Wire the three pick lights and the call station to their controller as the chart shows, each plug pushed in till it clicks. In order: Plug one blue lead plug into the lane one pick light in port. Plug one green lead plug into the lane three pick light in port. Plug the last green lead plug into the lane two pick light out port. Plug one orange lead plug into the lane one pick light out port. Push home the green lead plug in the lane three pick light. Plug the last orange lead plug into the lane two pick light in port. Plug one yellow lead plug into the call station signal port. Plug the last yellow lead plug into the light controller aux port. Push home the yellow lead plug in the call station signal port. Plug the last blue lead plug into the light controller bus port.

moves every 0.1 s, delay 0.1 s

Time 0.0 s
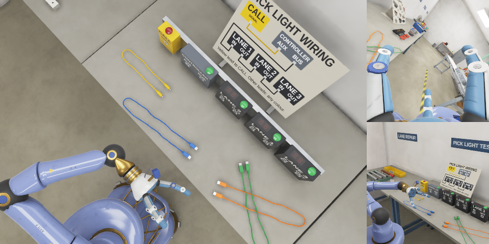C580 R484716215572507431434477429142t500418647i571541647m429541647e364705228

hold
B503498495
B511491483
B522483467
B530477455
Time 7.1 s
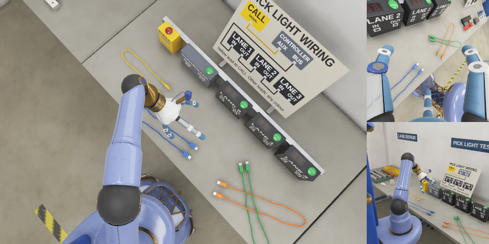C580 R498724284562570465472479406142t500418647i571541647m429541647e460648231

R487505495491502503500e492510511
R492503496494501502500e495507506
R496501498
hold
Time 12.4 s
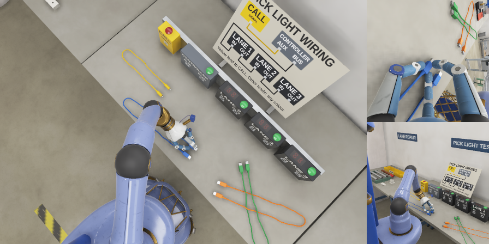C580 R502782274559567454473463411018t500485645i516509647m485511646e462676252

Rt500503498i493496496m507494496
Rt500509495i486492491m515489491
Rt500514493i482489488m520486487
Ri487492492m517486488
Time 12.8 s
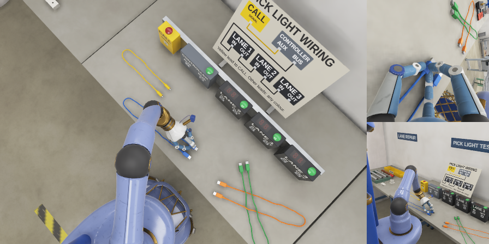C580 R502782273558567454473463411010t500487644i508505643m487511646e462677252

Rt500512494i491495494m517485488
R500497499
R501491499i492495495m516485488
R503485500500497500500t500510495i495498498m513486491
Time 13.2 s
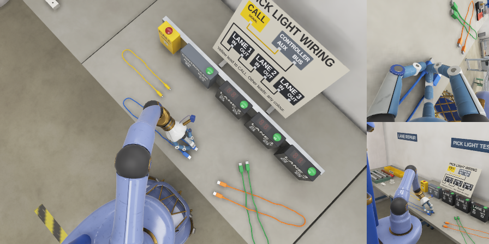C580 R502782273558567454473462411006t500487644i504502640m488511645e462676252

R505482500500491500500t500508497i500500501m510488493
R508481500500486500500t500508496
R512481500500483499500m510487492
R516482500500482499500t500509495
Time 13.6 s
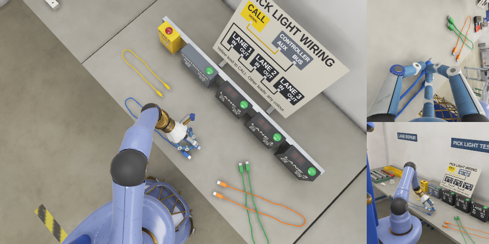C580 R505774274565567464487463408007t500486645i504502641m488510646e462669248

R518484500499482500500
R520487500499482500500
R522490499500482499500
R524492499501482499500t500510495i499500499m511486492
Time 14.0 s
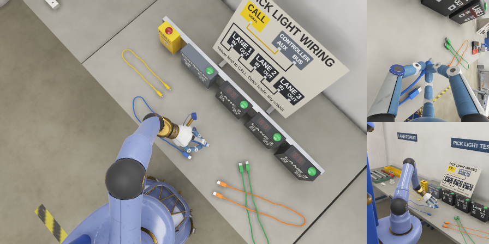C580 R514768274573566482512462408007t500486645i504502641m487510645e461660242

R524493499500481500500t500512494i497498498m512485490
R524495499500481500500t500513493i495497497m514484489e501488490
R524497498500482500500t500514492i494497496m515483488
R524498497500482499500i495497497
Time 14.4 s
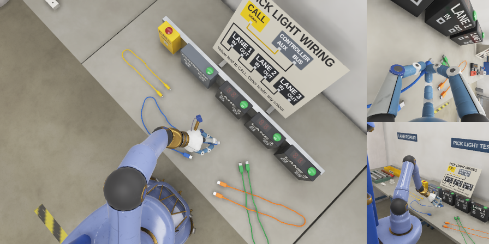C580 R525765275575566502536462415006t500486645i503502640m487509645e463654237

R525500496500481499500i496498497
R525501497501481500500
R525502497501482500500
R526503498500481500500i497498498m515482488
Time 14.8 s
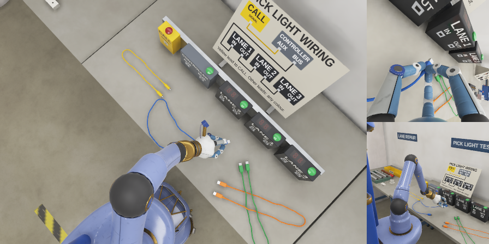C580 R534765274573565520555461426006t500486645i502502640m487509645e467651233

R525505500500481500500
R525506502501481500500
R524507505502481500500t499515492i498498499
R521506507502483500500
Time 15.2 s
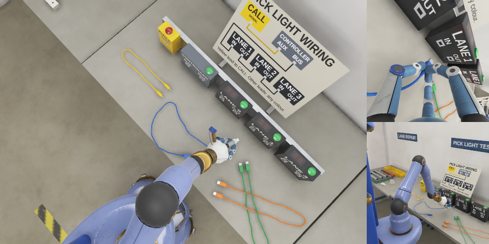C580 R545768275564565541574461446005t500486645i502502640m487509645e481652228

R516505507501486500500
R511504506501490500500i499498499m515481487
R509503506
R506502505501498501500t499512494i503501502m512483490
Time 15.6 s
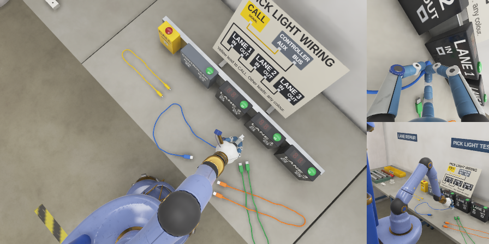C580 R551770278556564552583461459005t500486645i502501640m487509645e493655223

R503501504t499510495i506503504m510485492
Rt499511494
Rt500507497i502502501m507491496
hold
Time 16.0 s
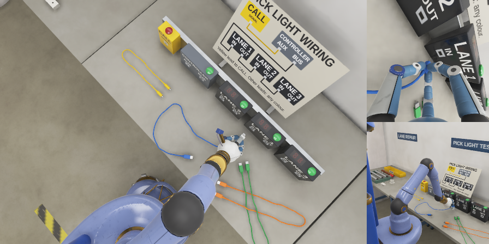C580 R553771279555565553583462460009t500486645i507504643m487509646e495656223

Ri499500499m507491495
hold
R503500501502500498500
R508500503504500494500
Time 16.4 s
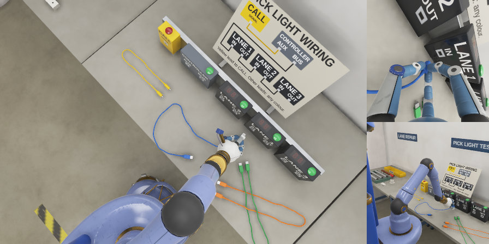C580 R553771279555564553583462460009t500485646i506504642m487509646e495656223

R511500505505499493500
R510500505505499494500
R509500505504500496500
R507500506502500498500
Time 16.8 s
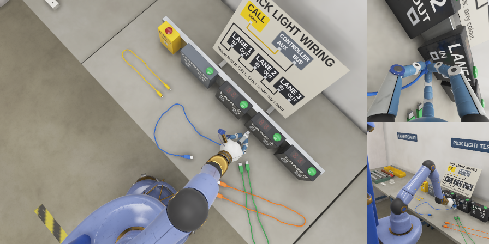C580 R557771281560555558580458458009t500485646i506504642m487509646e498659224

R506500506
R505500505
R505500505
R505499505
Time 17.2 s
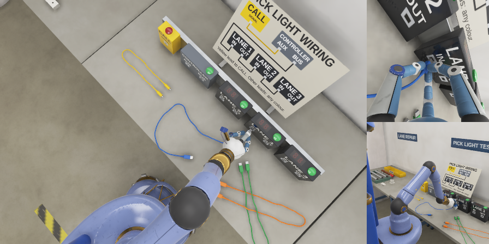C580 R559771283561554558580457457009t500485646i506504642m487509646e499661225

R503500503
R502500502t500508495i499499499
Rt500510495i497498498m509489494
Rt499511494i495497497m511488493
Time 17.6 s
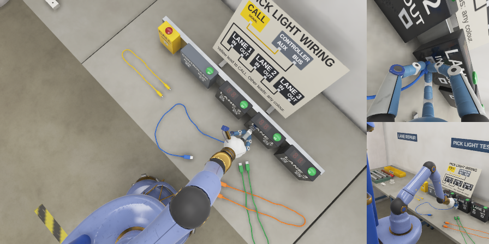C580 R561771285561554558580457457009t500486645i506503642m487509646e500662226

Rt499513493i494497496m512487491
Rt499519489i489493491m520482485
R502499502t499521488i488493491m523481482
R504499503t499521487i488493491m523480481
R505500505t499521487
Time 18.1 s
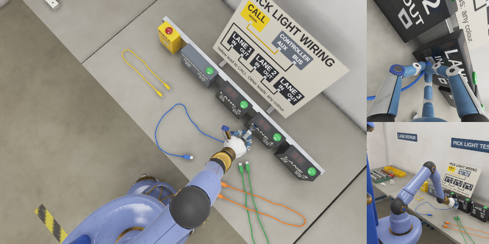C580 R561771285561554558580457457005t500487645i501501639m487509645e500662226

R506500505t499521487i490494492
R506500506
R507500507
R508501507
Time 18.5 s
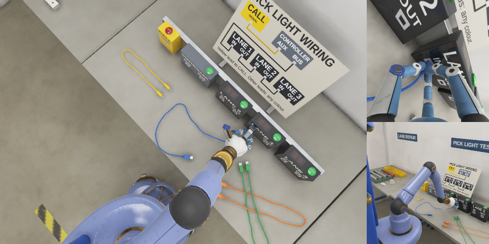C580 R562770286560554558580457457004t500487645i501500638m487508645e500663226

R507500506
hold
Rt500520488i489494492m527485481
hold
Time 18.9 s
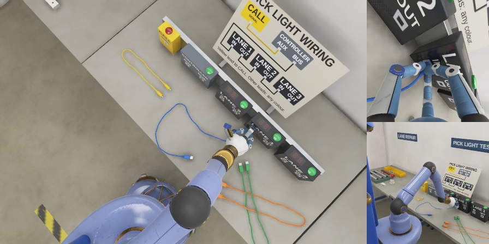C580 R563770287560555558580457457004t500486645i500500637m486508645e500663226

hold
R501501501i492495494m525482481
R498501498
R498501497
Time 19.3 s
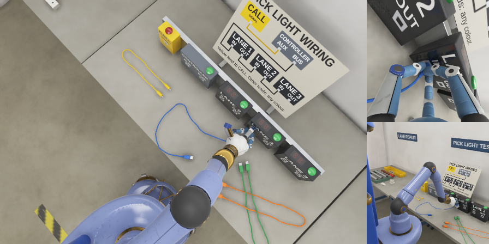C580 R563770287560555558580457457004t500487644i499499636m488509645e500663226

Rt500519489m523481482
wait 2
Rt500510495i495497497m512490492
R500500499t500500499i499500500m501500500
R498497497t500499500i501501500m499500500
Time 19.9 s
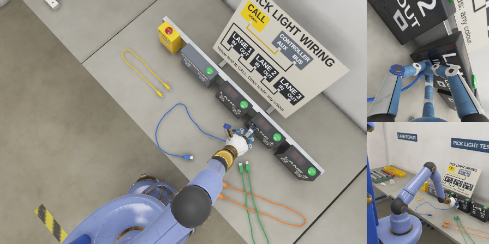C580 R563770287561554558580457457004t500486645i499500637m489510645e500663226

R495493494t500499500i502501500m499501500
R491487489500497500500t500499499i503501500m498500499
R488484483499494501500t500498500i503502501m498501500
R490484475499489502500i508505504m497500500e503479471
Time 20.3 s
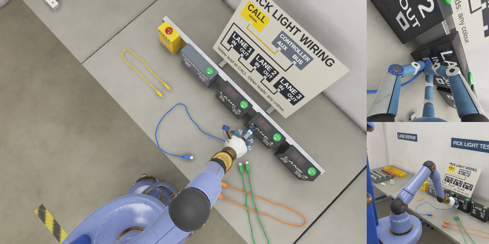C580 R560768284560554559580457458006t500484645i501501637m487511645e499660223

R493486470498484502500t500496501i513507506m496500501e510482462
R498490467498482502500t500496501i513507506m496500501
R501494466498481502500t500496501i510506505m496500501
R504497464498481502500i506504503
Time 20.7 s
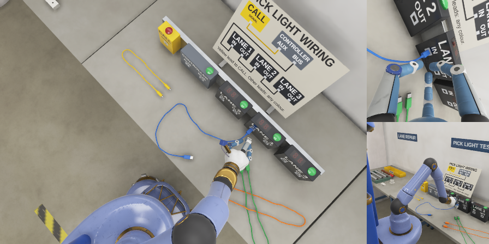C580 R557762273546557568587458476020t500480646i512507643m483511646e503652209

R507500464497481502500i504502502
R509502465497481502500
R509503464497481502500
R510505464497481502500
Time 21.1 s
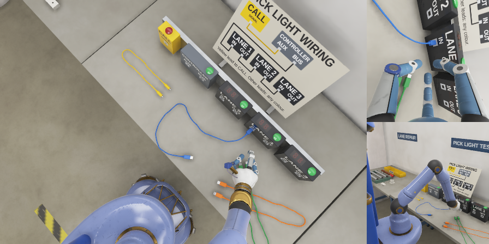C580 R559761258525560576591459503028t500478646i519511646m481511646e510652192

R510506465497481502500
R511510466496481502500
R511512469496482501500
R509514477497485500500
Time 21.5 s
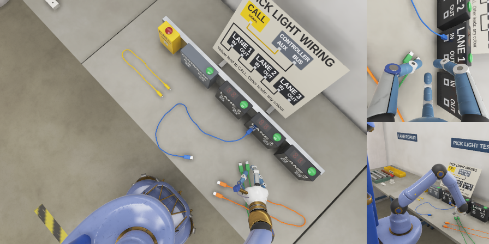C580 R563764243503564576588461529028t500478646i519511646m481511646e516656185

R506514486498489500500
R503512495499494500500
R501509501
R500505502
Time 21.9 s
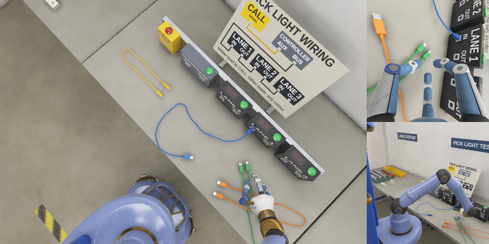C580 R565769236491567574582462544028t500478646i519511646m481511646e522664185

R500502501
hold
hold
hold
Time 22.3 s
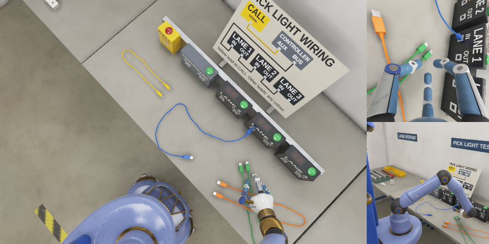C580 R565772237490567574581462545028t500478646i519511646m481511646e523665185

R499501506498500500500t500505500i496498500m504498500
R498503511496500500500t500510500i491495500m509495500
R497507518494501499500t500507500i495497500m506497500
R497511522493502499500t500506498i491495496m509495496
